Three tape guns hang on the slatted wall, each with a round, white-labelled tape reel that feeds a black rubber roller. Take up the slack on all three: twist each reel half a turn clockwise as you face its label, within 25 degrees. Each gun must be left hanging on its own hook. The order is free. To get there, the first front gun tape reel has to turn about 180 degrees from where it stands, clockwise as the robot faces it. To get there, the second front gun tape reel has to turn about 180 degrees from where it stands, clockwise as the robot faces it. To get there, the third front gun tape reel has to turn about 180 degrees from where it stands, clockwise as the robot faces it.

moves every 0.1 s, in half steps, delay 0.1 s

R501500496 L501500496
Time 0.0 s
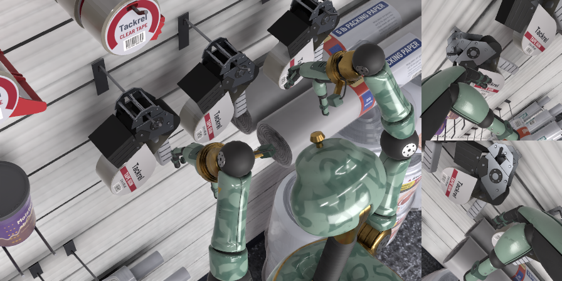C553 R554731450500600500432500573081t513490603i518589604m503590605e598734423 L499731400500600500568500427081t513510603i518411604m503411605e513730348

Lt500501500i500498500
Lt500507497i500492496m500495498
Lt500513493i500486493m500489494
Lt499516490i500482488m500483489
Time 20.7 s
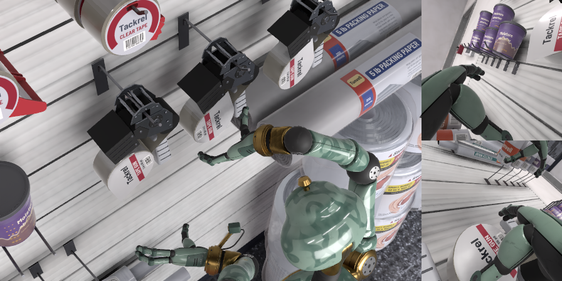C553 R512760450450520584435555447081t513471592i518607593m503608593e589768431 L478799405431519570572535561081t513529592i517392592m503392593e514763353

hold
hold
hold
hold
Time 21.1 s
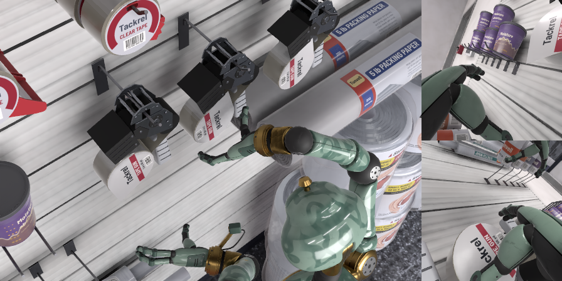C553 R512760449449520584435554447081t513471592i518607593m503608593e589769431 L479799405431519570571535561081t513529592i517392592m503392593e514763353

R501502496
hold
R501500496
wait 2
R492500507
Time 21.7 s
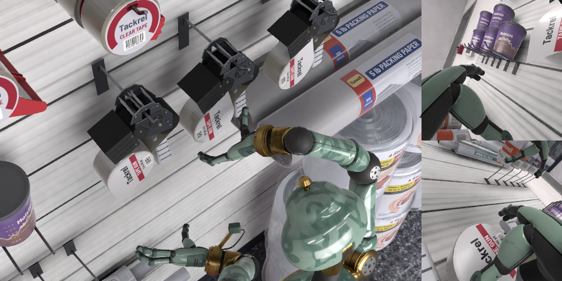C553 R512760449449520584435554447081t513471592i518607593m503608593e589769431 L478799405431519570572535561081t513529592i517392592m503392593e514763353

R484500518500500497500t500503502i500498502m500498502
R483500519t500502501i500498501m500498500e473508509
R485500516t500502501i500496502m500496502e478508508
R487500513t500504503i500495504m500495504
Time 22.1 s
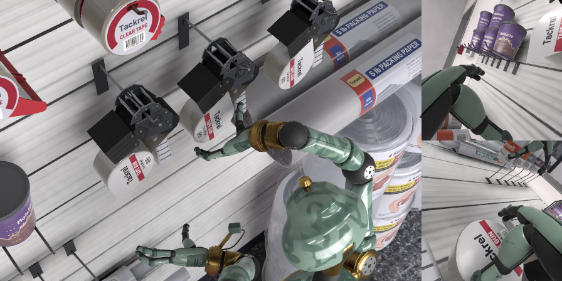C553 R509760453449521584435555447081t513473593i517605594m503606594e585769432 L478799405431519570572535561081t513529592i517392592m503392593e514763353

R491500508i500497503
R496500502t500499499i500496503m500496503
Ri500494504m500499500
Rt500497498i500494504
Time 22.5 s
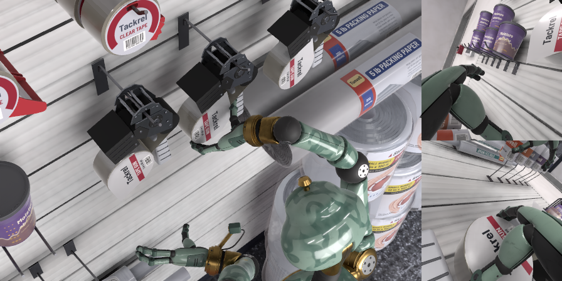C553 R507760456450521584435555447081t513475595i517601597m503602598e584770432 L479799405431519570572535561081t513529592i517392592m503392593e514763353

R500500500499500502500t499502501i500499500m500499500
R500500497493500509500t499505503m500498501
R499500494485500519500
R499500494478500528500t500504502
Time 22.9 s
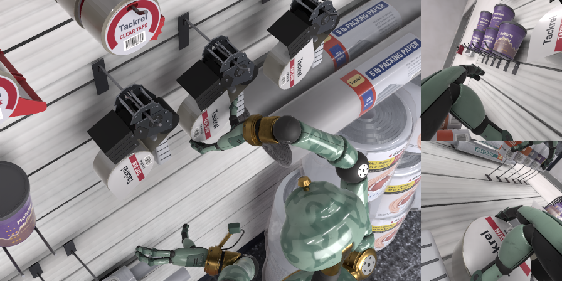C553 R506760456449521583433550445081t512475594i518599598m503601598e585771434 L478799405431519570572535561081t513529592i517392592m503392593e514763353

R499502494471500538500i499499501m500498501
R496502495460500548500t501501501
R495500494453500557500e537534537
R495500494452500562500e538536532
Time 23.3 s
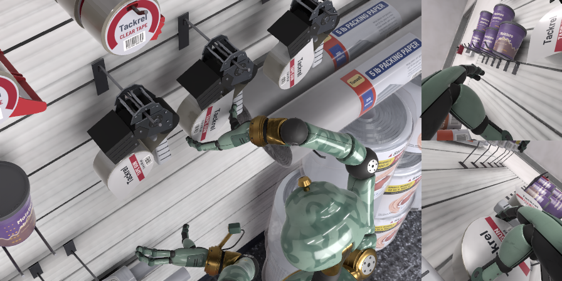C553 R505760455442524577422511438081t514477595i518599599m503601598e594776440 L478799405431519570572535561081t513529592i517392592m503392593e514763353

R496498492451500560500t499501501i500498501m500498501e536530523
R495498491452500559500t498502501i500497501m500497501e520534526
R493498489453500557500m500497502e500544536
R493498489456498554500t499503501i500497501m500496502e485552539
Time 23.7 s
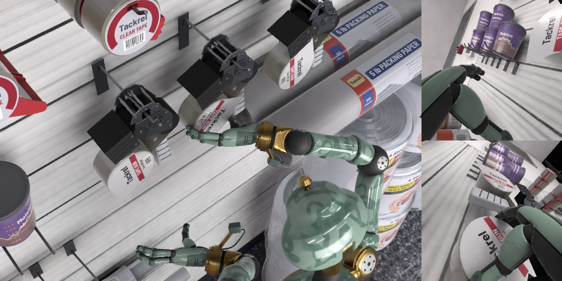C553 R504760454431522569430454445081t513478596i518597599m503600599e599784446 L479799405431519570572535561081t513529592i517392592m503392593e514763353

R493496492458500551500t500502501
R496494495468500541500
R498494496477500530500
R501496496487500517500i500497502
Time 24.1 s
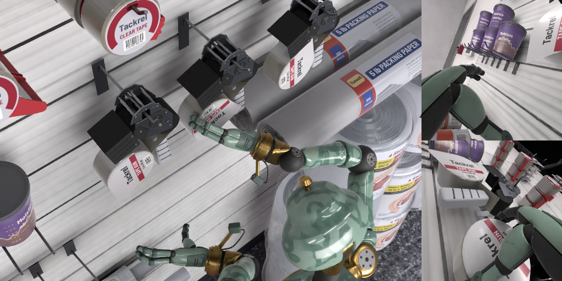C553 R503759453425516564450423461081t513479597i518595600m503598600e595791451 L478799405431519570572535561081t513529592i517392592m503392593e514763353

Ri500498501
Ri500499500m500499500
Rt500499499i500502498m500501499
R500498497t498498499i500504498m500503499
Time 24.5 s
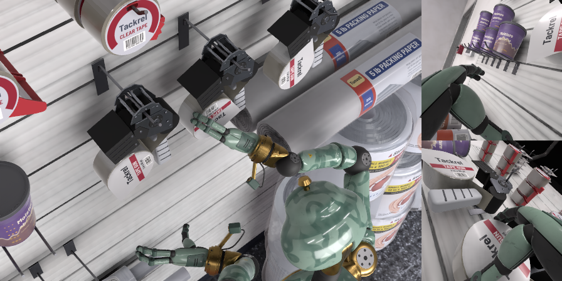C553 R503759452423514563457417466081t514479597i518594600m503598600e594793452 L479799405431519570572535561081t513529592i517392592m503392593e514763353

Rt498496497i500505497m500504497
Rt499496498i500505497m500505497
Rt500492493i500509494m500509493
Ri500508494
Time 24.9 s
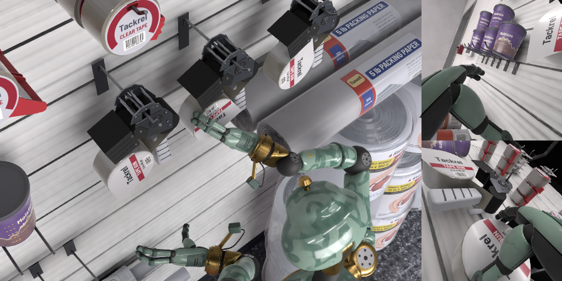C553 R503759453423514563456417466081t513475594i518600597m503603597e594793452 L479799405431519570572535561081t513529592i517392592m503392593e514763353

Rt500496497i500506496
Ri500503498
Ri500502499
R502500494501500498500
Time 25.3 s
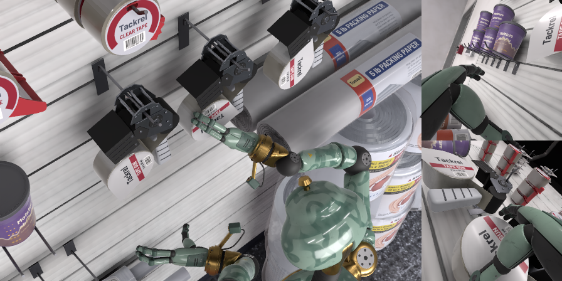C553 R503759453423514563456417465081t513469590i518608592m503609592e594793452 L478799405431519570572535561081t513529592i517392592m503392593e514763353

R505500491504500495500t500501500
R510502487515500484500
R514504485529500466500
R514504485539500449500
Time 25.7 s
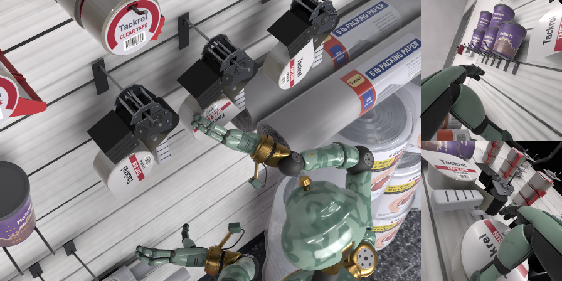C553 R504759451424515564452422461081t513470590i518609591m503610592e596792451 L478799405431519570572535561081t513529592i517392592m503392593e514763353

R514504488545500441500e523446460
R513502493551500438500e505454464
R511502496553500435500e484462472
R508502496554498433500e467466474
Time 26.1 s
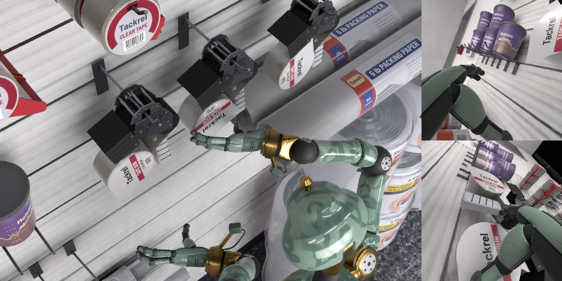C553 R507760451433523571427464442081t513470590i518609591m503610592e601781443 L479799405431519570571535561081t513529592i517392592m503392593e514763353

R505502496555498429500e453464469
R507500498555498429500
R507498498548498441500
R507498498537500455500
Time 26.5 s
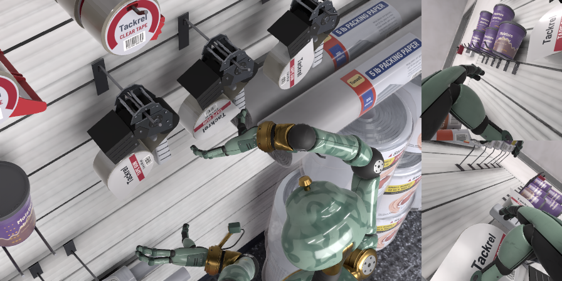C553 R510760451446523581428537441081t513470590i518609591m503610592e590771434 L478799405431519570571535561081t513529592i517392592m503392593e514763353

R504500498521500476500
R502500497506500492500
hold
hold
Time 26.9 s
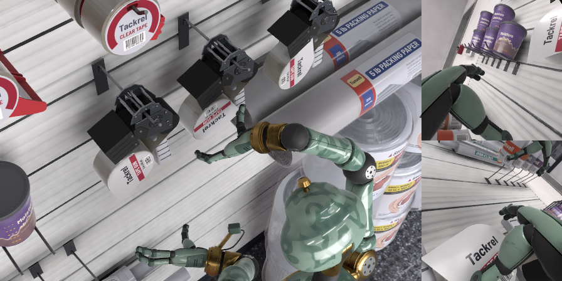C553 R510760451449521584435555447081t513470590i518609591m503610592e587769431 L478799405431519570571535561081t513529592i517392592m503392593e514763353

R498500506502498501500
R497500510502494501500
R497500513500492503500
R497500513500494503500t500502502i500498502m500497502
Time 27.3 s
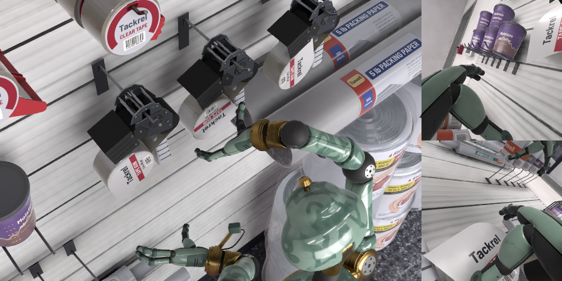C553 R510760453447520582437555445081t513470590i518609591m503610592e587770433 L478799405431519570572535561081t513529592i517392592m503392593e514763353

R492500514500496500500i500497502m500498501
R487500513t500502502i500496503m500497503
R485500509t500504503i500494505m500495504
R488500506i500495504m500495504
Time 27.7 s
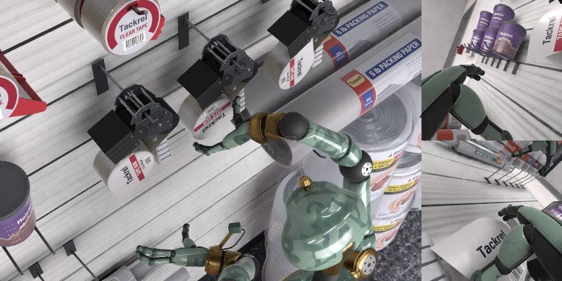C553 R508760457445520581438554444081t513472592i518605594m503607594e585771434 L479799405431519570572535561081t513529592i517392592m503392593e514763353

R493500502t500498499i500493505m500494504
Rt500497497i500492504m500499500
Ri500493504
R501498498499500502500t500501500i500497501m500498500
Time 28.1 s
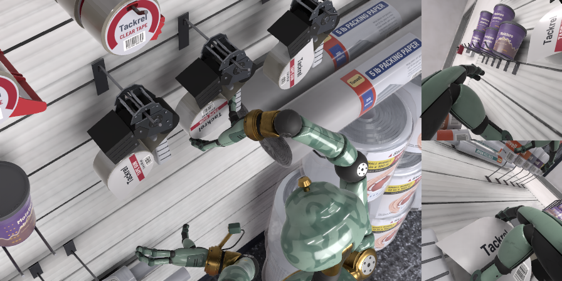C553 R506760458445520581438555444081t513471592i518598599m504602597e584771434 L478799405431519570572535561081t513529592i517392592m503392593e514763353

R501498498493500509500t500503503i499497501m500497502
R501500496485500519500
R499502494476500527500m500499501
R499502494467500536500i499496502m500499501e523526533
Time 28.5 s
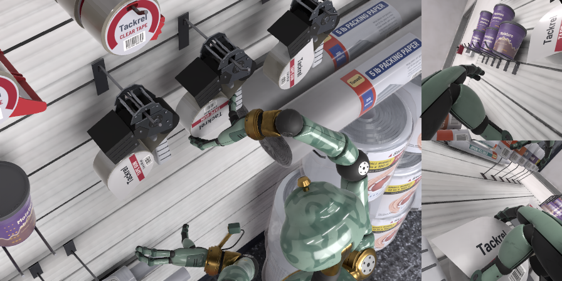C553 R506760458443521579433543440081t513473594i519597600m504600599e587773437 L478799405431519570572535561081t513529592i517392592m503392593e514763353

R498500493457500545500t499501500i499495502m500498501
R495500494450500555500t499501500
R495500494448500558500
R496500492449500556500e534532524
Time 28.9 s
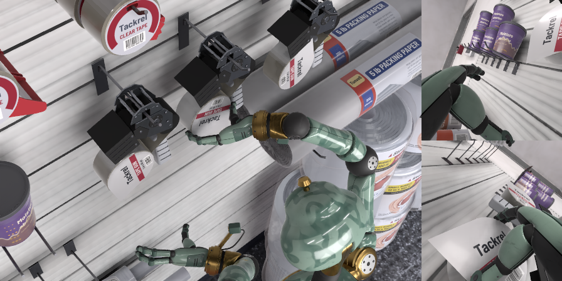C553 R504760457435524572425495434081t513473593i518594601m504599600e596780443 L478799405431519570572535561081t513529592i517392592m503392593e514763353

R495498491453500555500i500498501e524526518
R493498489456498550500e510532523
R493498489457496545500e493546532
R495498491457498545500
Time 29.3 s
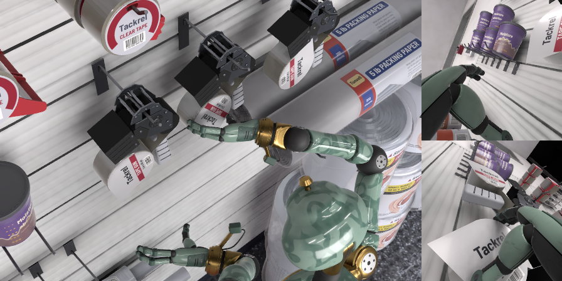C553 R503760456426520565436450442081t513474593i518593601m504599600e599785447 L479799405431519570572535561081t513529592i517392592m503392593e514763353

R495496494463500542500t500501501
R498492496472500534500t500503502
R501494496483500522500
R502496494493500509500t500502501
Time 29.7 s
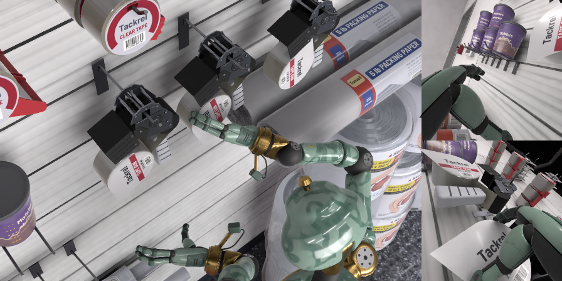C553 R502759455420515559456420460081t513475594i518593602m504599600e594795453 L478799405431519570572535561081t513529592i517392592m503392593e514763353

Rt500501501
hold
hold
Ri499498501m500499501
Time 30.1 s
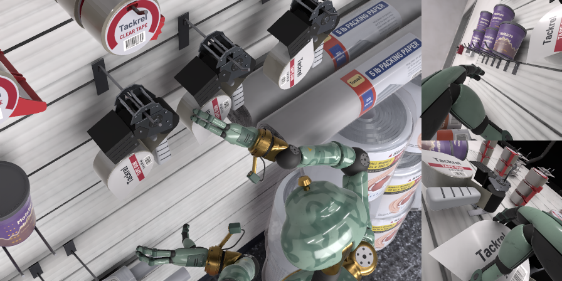C553 R502759455420513558459417463081t513475595i519593602m504599600e594797454 L479799405431519570572535561081t513529592i517392592m503392593e514763353

hold
Ri500499500m500499500
R499500494t500499499i500501499m500501499
R501500493501500498500t500497498i500503499m500503498
R505500491502500497500t500496497i500504498m500505497
R511500486505500496500t500495495i500512491m500510493
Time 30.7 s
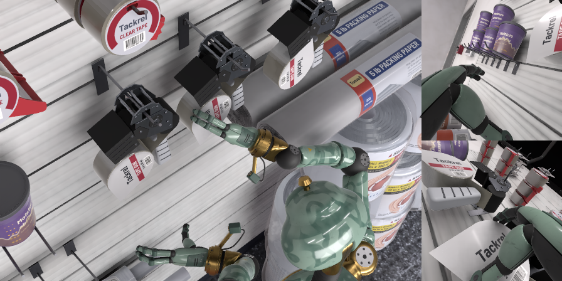C553 R502759455420513558459417463081t513474594i518594601m504599599e594796454 L478799405431519570572535561081t513529592i517392592m503392593e514763353

R516500479506500495500i500512491
R517500478506500492500t499499499i500510493
R521500476507500491500t499501502i500504498m500501500
R540498478517502485500
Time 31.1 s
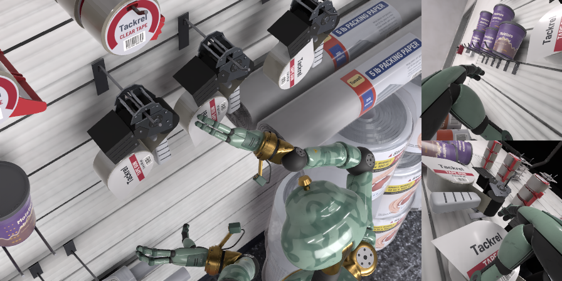C553 R506759451421515559455421459081t513470590i518607592m504609593e598794452 L479799405431519570571535561081t513529592i517392592m503392593e514763353

R562496482526504477500
R575494495533510467500
R578494510535516461500i499500500
R576494523531518456500e536494480
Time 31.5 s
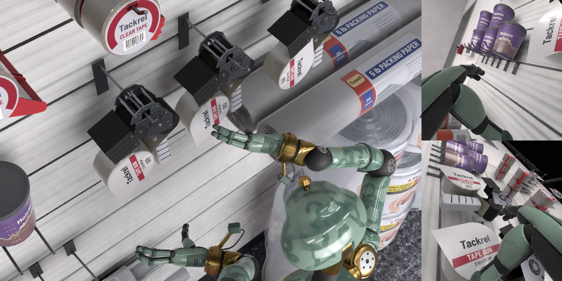C553 R518758449426516565441437449081t512471592i518607592m504608594e609791448 L478799405431519570572535561081t513529592i517392592m503392593e514763353

R570496534528518454500
R565496540530512452500
R563496543528506451500
R565494547530500452500
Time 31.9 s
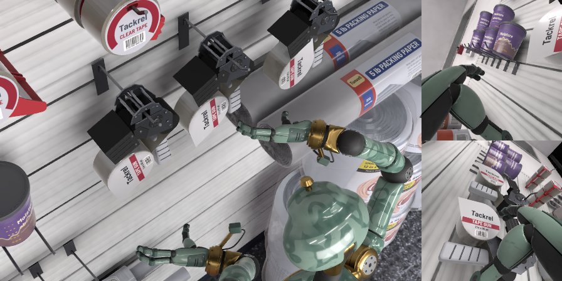C553 R535757458441522578420474447081t512471592i518608592m504608594e615790444 L479799405431519570571535561081t513529592i517392592m503392593e514763353

R565494550531494453500
R562496553533490454500
R559500561535488459500
R550506569537490463500
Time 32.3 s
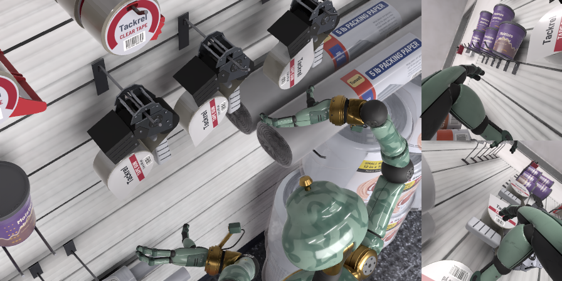C553 R551756471446523581422521441081t512471592i517608592m503608594e614786442 L479799405431519570572535561081t513529592i517392592m503392593e514763353

R542510573536492467500
R533512566531496473500
R522512550525500481500
R510508526513502490500
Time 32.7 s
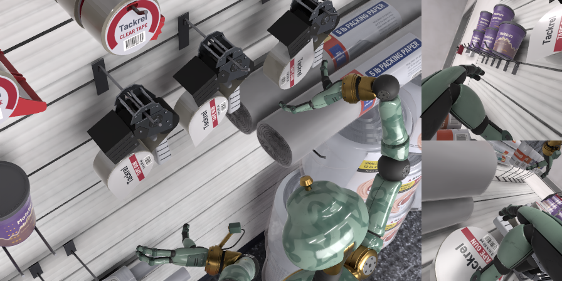C553 R559758485444517582432548444081t512471592i517608592m503608594e611784442 L479799405431519570572535561081t513529592i517392592m503392593e514763353

hold
R501500496501502498500
hold
R498500499
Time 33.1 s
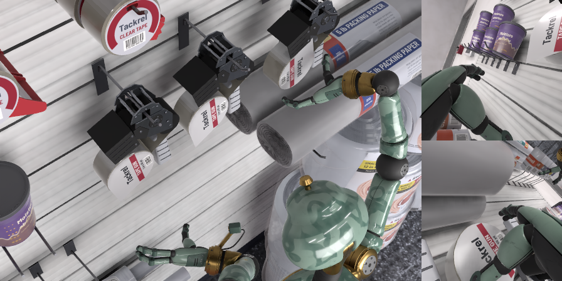C553 R561759489446515583435555448081t512471592i517608592m503608594e611784442 L479799405431519570572535561081t513529592i517392592m503392593e514763353

R491498508500502500500
R483498515t500503502i500497502m500497502
R482500517t500502501i500496502m500498501
R483500515i500495503m500496503
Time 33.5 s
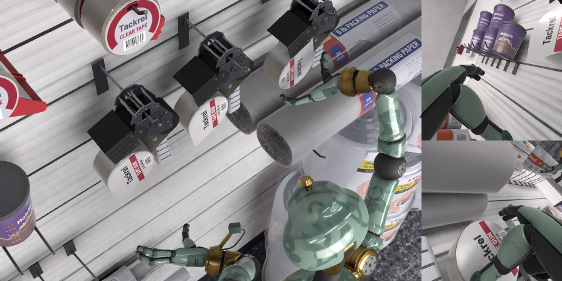C553 R558759492447515583434555448081t512472593i517606593m504607595e607782442 L479799405431519570571535561081t513529592i517392592m503392593e514763353

R487500510t500503502i500495504m500494504
R492498507t500504503
R496498502i500496503m500494503
R497500498t500499499i500498501m500499500
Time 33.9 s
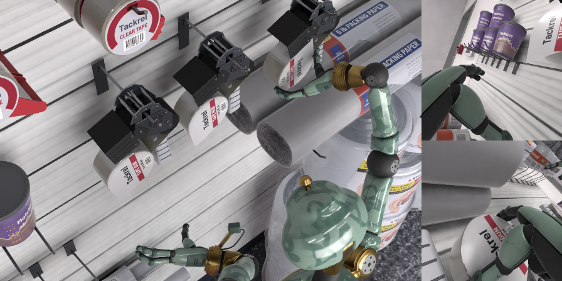C553 R556759495447515583434555448081t512475594i517601597m504602598e605781442 L478799405431519570572535561081t513529592i517392592m503392593e514763353

Rt500501500i500497501m500499500
hold
R498500496495500509500t499504502m500499501
R498500493485500519500
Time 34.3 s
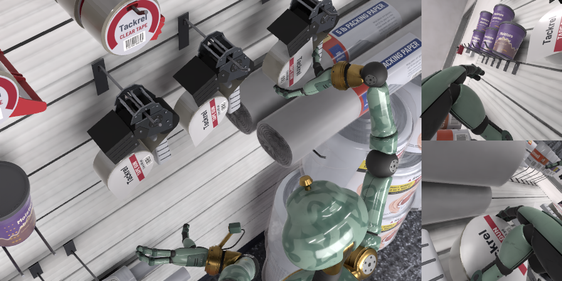C553 R556759495447515583434555448081t513475594i518599598m504601598e604781442 L479799405431519570571535561081t513529592i517392592m503392593e514763353

R498502493477500530500m500498501e509526517
R496502492471500538500t500502501
R495502494462500549500t500501501
R493502492455500559500
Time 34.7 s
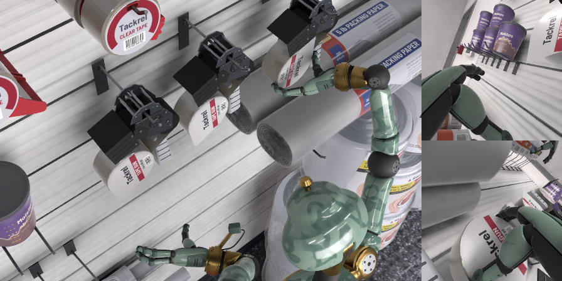C553 R555759494443516580423525441081t513476595i518599598m504601599e609789446 L479799405431519570572535561081t513529592i517392592m503392593e514763353

R495500491452498562500
R493498489452498562500t500502501i500498501
R493496489452500562500m500497501
R493496489454500560500t500502501i500497502
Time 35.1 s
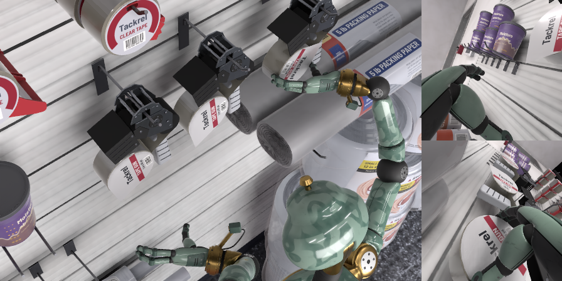C553 R553759493435516574426466442081t513477596i518599598m504600599e618801448 L479799405431519570572535561081t513529592i517392592m503392593e514763353

R495496491457498555500
R496494492462498549500
R496494492469500540500
R496496495478500528500
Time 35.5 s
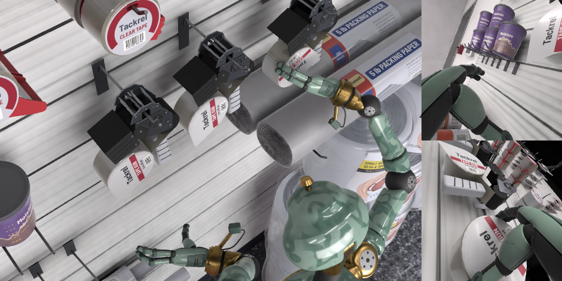C553 R552758492429511569449424460081t513478597i518598599m504600599e624808446 L479799405431519570572535561081t513529592i517392592m503392593e514763353

R498498493489498514500
Ri500498501
Ri500499500m500499500
Rt500499499i500501499m500501499
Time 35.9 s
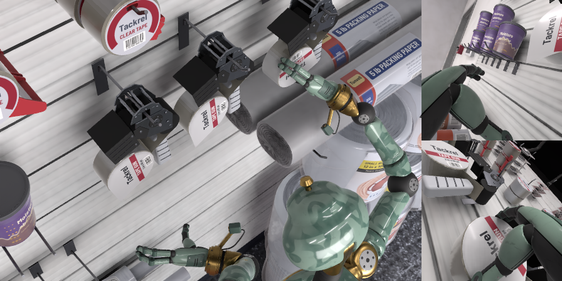C553 R552758492428510568457417466081t512478597i518598599m504600599e624808446 L479799405431519570572535561081t513529592i517392592m503392593e514763353

Rt500497498i500502498m500502498
R499498494t500495497i500504497m500503497
Rt500495497i500505497m500504497
Rt500495496i500508494m500507495
Rt500496496
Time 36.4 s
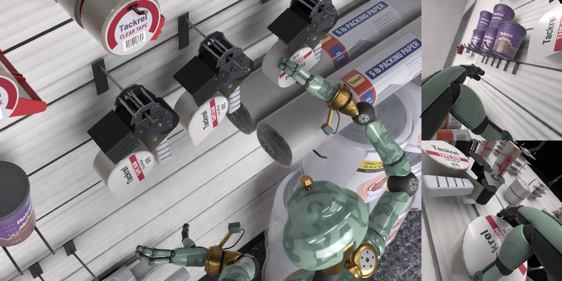C553 R551758492427510568456417465081t513473593i518603595m503605595e624808446 L478799405431519570572535561081t513529592i517392592m503392593e514763353

hold
hold
R499498494500502500500
R501498493501502498500
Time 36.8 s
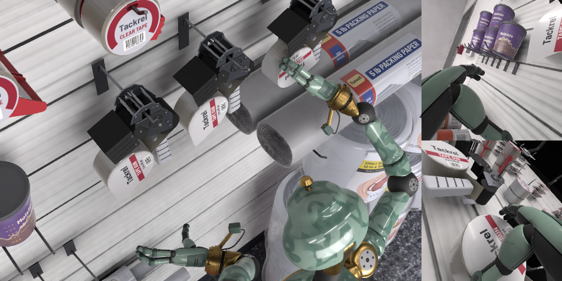C553 R552758492428509569456417466081t513470590i518608591m503609592e624808446 L479799405431519570571535561081t513529592i517392592m503392593e514763353

R503500490504500495500
R509500485516500482500
R515502481530500465500
R515504484544500443500
